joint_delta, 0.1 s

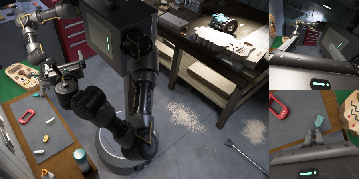R joints 69 43 -113 115 -50 -54 -23, 454 -287 41, 44 -6 -90, -13 -99 0, 12. L joints 55 47 -21 126 -50 47 -83, 359 131 549, -35 -94 -7, -93 34 12, 110. Torso joints 817. Base. Camera 534 790 1056, -42 -53 -74, -79 61 0

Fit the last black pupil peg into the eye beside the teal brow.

R500500500500500500500488
